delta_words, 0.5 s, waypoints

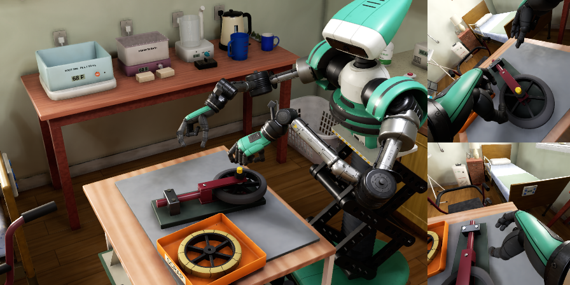R -86 855 1461, -6 82 -57, -99 0 12, 50, tips 15 14 125, 24 79 125, 6 79 126, -10 40 66, -22 39 59. L 88 871 1357, -8 98 15, 99 6 16, 32, tips 16 -15 108, 16 -79 109, 6 -43 74, -10 -40 66, -22 -39 60. Base. Camera 1053, -1 50 86, 100 2 0

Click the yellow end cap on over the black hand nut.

R right 0 close 1t500500500i500501500m500501500r500500499l500500499 L right 17 up 19 near 42 tipaway 10 ccw 18 tipleft 4 open 1t500500500i500500500m500500500r500500500l500500500 B500500500
